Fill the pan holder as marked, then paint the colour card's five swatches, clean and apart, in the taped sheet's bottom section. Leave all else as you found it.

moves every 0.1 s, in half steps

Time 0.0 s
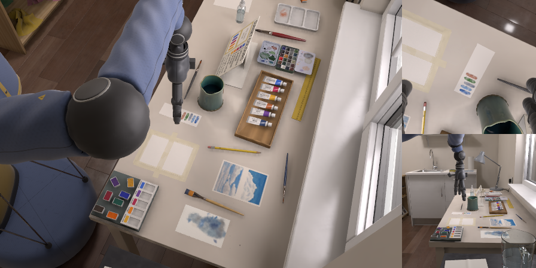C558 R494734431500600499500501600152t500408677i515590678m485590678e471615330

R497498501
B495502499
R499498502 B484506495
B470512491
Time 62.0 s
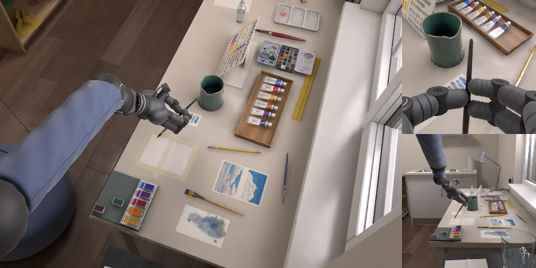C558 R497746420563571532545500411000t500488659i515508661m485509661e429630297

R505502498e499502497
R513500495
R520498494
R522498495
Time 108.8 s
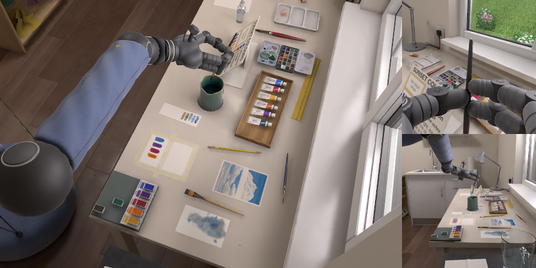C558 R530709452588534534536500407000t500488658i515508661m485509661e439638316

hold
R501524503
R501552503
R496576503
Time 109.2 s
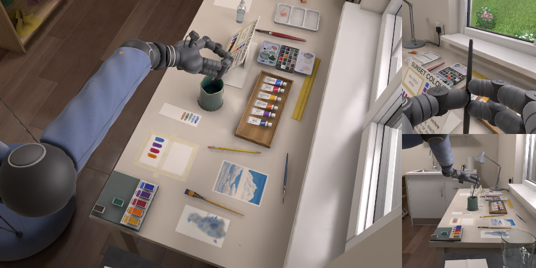C558 R531717452588534534536500407000t500488658i515508661m485509661e440641317

R493582501
R484574497
R479552497
R485528517
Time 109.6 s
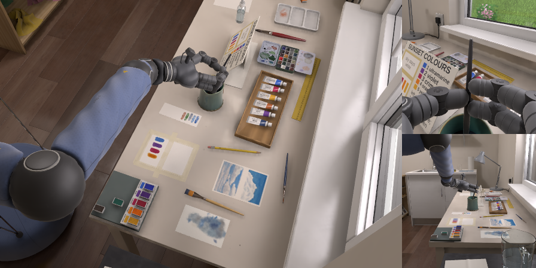C558 R528731452588534534536500407000t500488658i515508661m485509661e442648318

R497508534
R514498518
R525498485
R518496462
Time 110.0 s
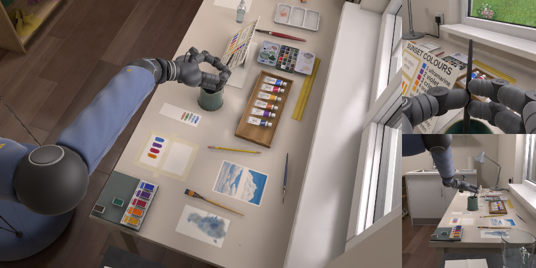C558 R531732453588534534536500407000t500488658i515508661m485509661e443649320

R502496459
R483496485
R471496519
R479498543
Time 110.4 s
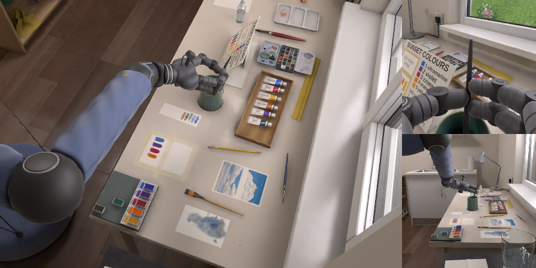C558 R528731451587534534537500407000t500488658i515508661m485509661e442649317

R497498545
R514498518
R524498482
R516496461
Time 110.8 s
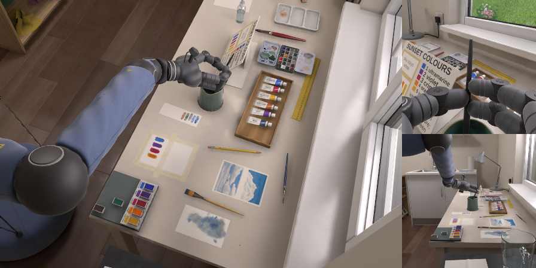C558 R531732453588534534536500407000t500488658i515508661m485509661e443649320

R501496461
R482496487
R470498521
R479500543
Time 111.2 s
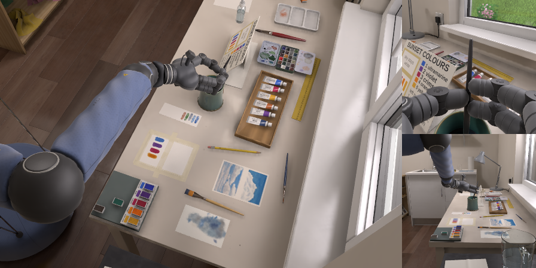C558 R528732452587534534537500407000t500488658i515508661m485509661e442649317

R497498545
R515496516
R524498482
R516496461
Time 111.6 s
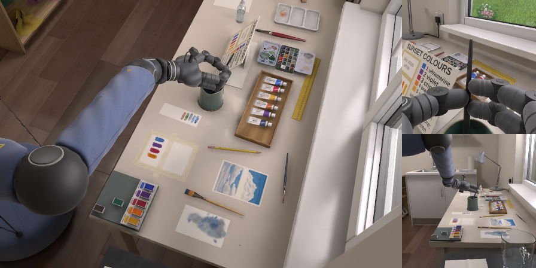C558 R531732452588534534536500407000t500488658i515508661m485509661e443649320

R502496459
R482496487
R470498521
R479500543
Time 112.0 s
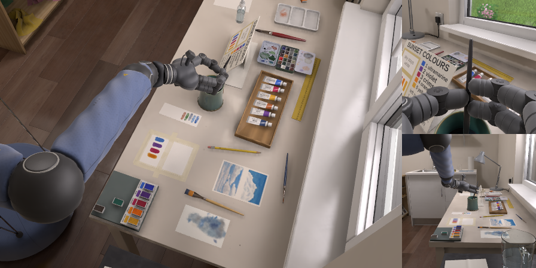C558 R528731452587534534537500407000t500488658i515508661m485509661e442649317

R497498545
R515498516
R525492485
R512462479
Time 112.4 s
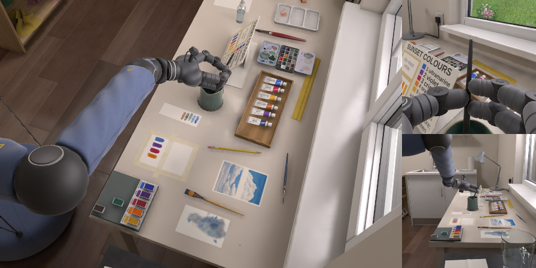C558 R531731453588534534536500407000t500488658i515508661m485509661e443649320

R496430489
R493414501
R497416505
R504430506
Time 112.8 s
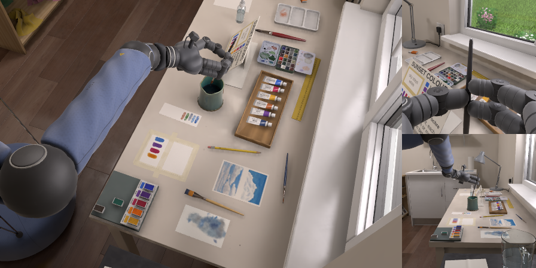C558 R531713453588534534536500407000t500488658i515508661m485509661e440642317

R503454504
R502476501
hold
hold
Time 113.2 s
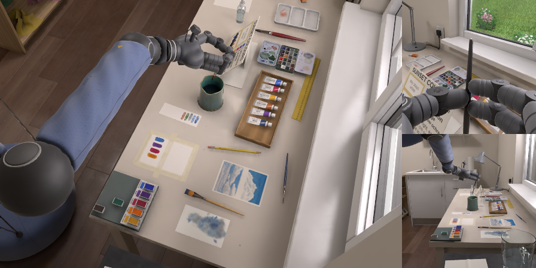C558 R531709452587534534536500407000t500488658i515508661m485509661e440639317

hold
R497498483500502500500
R495498458499504502500
R496498425498504504500
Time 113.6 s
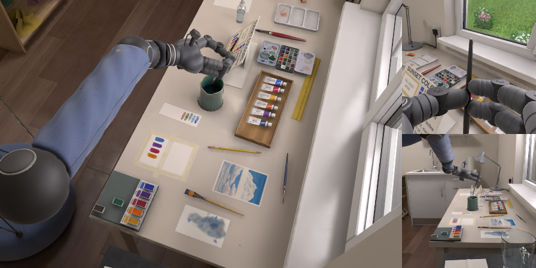C558 R531710446588535532535500406000t500488658i515508661m485509661e438639313

R496500401497506507500e467490425
R498500386498508508500e462492418
R497500384498508508500e458494416
R495502380497510507500
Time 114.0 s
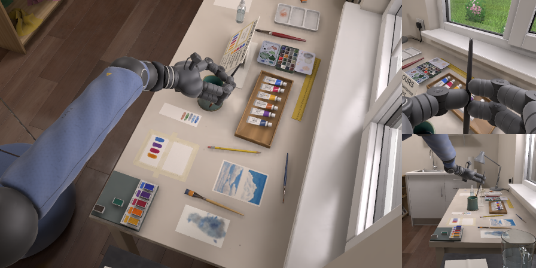C558 R530710421587540527529501404000t500488658i515508661m485509661e430637296

R490502380496510509500
R482502383497510507500
R473500383497510507500e443496420
R469500383497512507500e439494423
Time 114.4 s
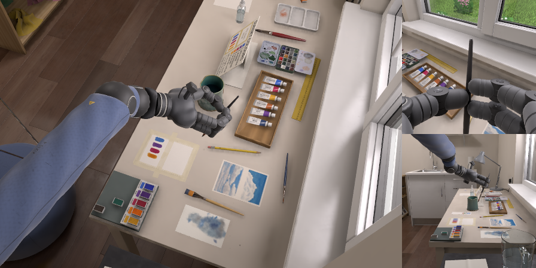C558 R526711395587545520523500403000t500488658i515508661m485509661e419636278

R465498386498512508500e437498424
R462504389499510506500e433506422
R457508394497508505500e428512422
R446518408e426522423
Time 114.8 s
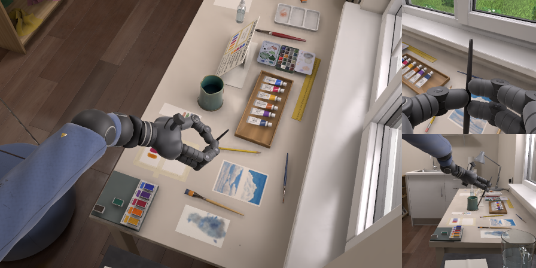C558 R517713371586549514516500401000t500488658i515508661m485509661e404636262

R436526421498498504500e419532419
R426532432499494502500e412542419
R421538438500492500500e407552421
R420540445500492500500
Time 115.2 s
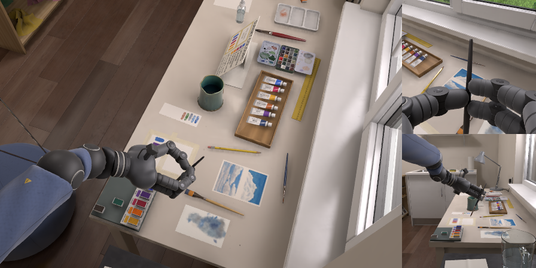C558 R501721357585550518520500402000t500488658i515508661m485509661e386644245

R422538445500492500500
R422538445500490500500
R425536447500490500500
R443526457
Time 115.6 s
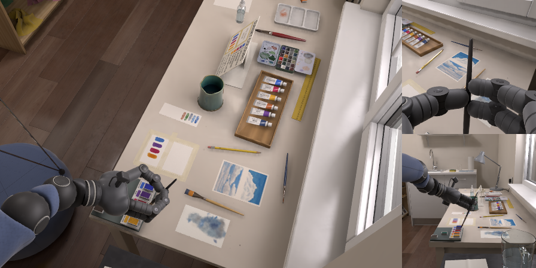C558 R485729345584550523526500404000t500488658i515508661m485509661e363656231

R461518475500496500500
R483510490
R494502499500498500500
hold
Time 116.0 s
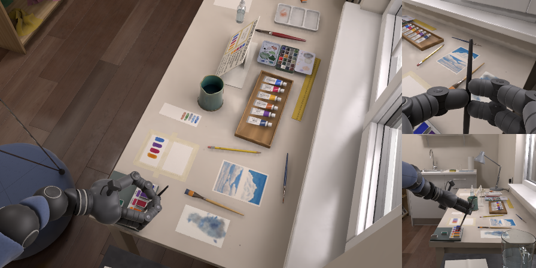C558 R482732343583550524528500404000t500488658i515508661m485509661e355659228

hold
R494502499
R489508499e486500496
R491510500e495504497
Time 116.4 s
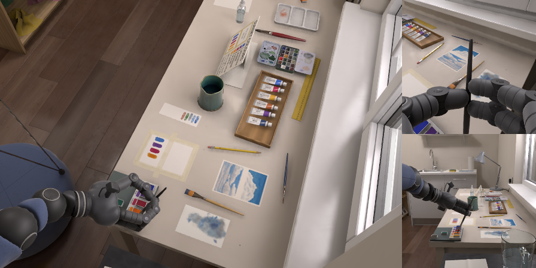C558 R481733342583550524528500404000t500488658i515508661m485509661e354659228

R497506501
R499506502
R499506502
R504502500
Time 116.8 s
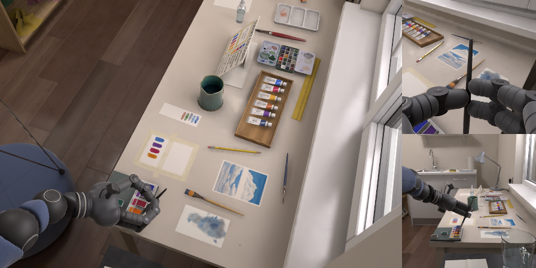C558 R481735342583550524528500404000t500488658i515508661m485509661e355660228

R507500499
R500498504
R489496510
R481496508
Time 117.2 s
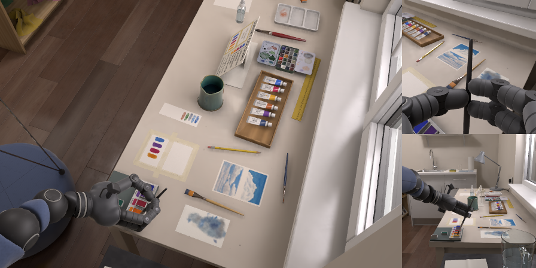C558 R480735343583550524528500404000t500488658i515508661m485509661e355660228

R480496504
R495496497
R510498494
R518498495
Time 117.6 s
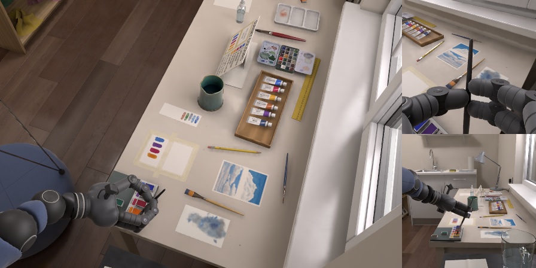C558 R480735342583550524528500404000t500488658i515508661m485509661e354661227

R515496501
R503496508
R489496510
R481496508
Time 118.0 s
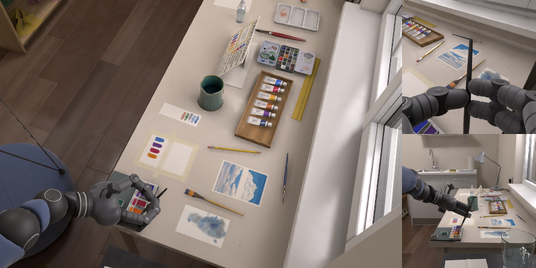C558 R480735343583550524528500404000t500488658i515508661m485509661e355661228

R480496504
R494498499
R507498494
R516498494e502494501
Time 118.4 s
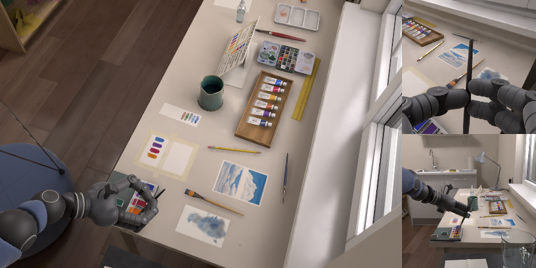C558 R480735342583550524528500404000t500488658i515508661m485509661e354661227

R518494500
R512480503
R503468508
R500472529498498504500
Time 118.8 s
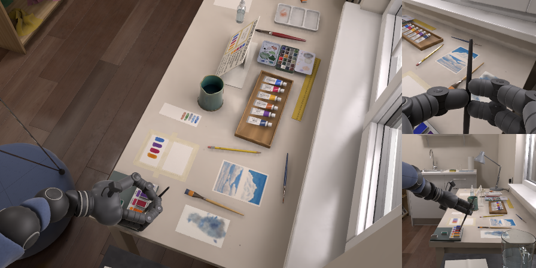C558 R482731343583550524528500404000t500488658i515508661m485509661e355659228

R503486555497496507500
R509496588495492511500e596458545
R513502612494490513500e620452564
R513504623493490514500e626482571
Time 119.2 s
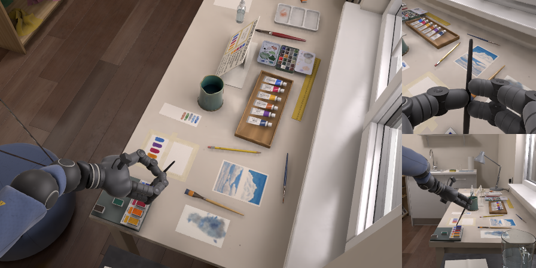C558 R485731362577557527534499406000t500488658i515508661m485509661e375650237

R511506622493490514500e621512572
R513512623495488515500
R515518622495488515500
R514526615494490513500
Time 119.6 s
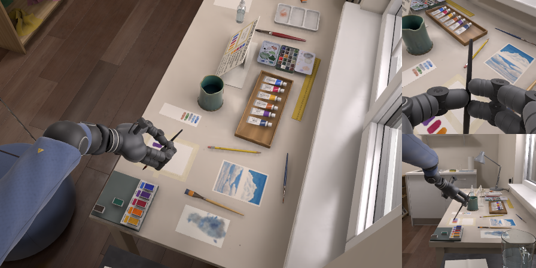C558 R488735388568566531542500409000t500488658i515508661m485509661e400650255

R512534601495492511500e589492588
R509534566496494509500
R503526535
R500512513
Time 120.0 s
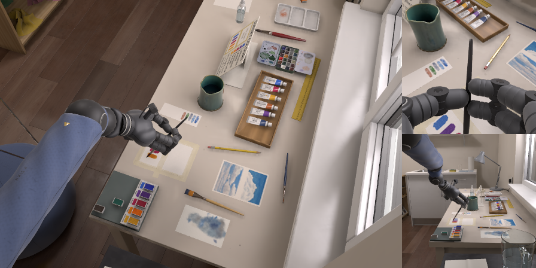C558 R490743400563571531545500411000t500488658i515508661m485509661e415649269

R497502505
hold
Ri500486491m500490497
hold
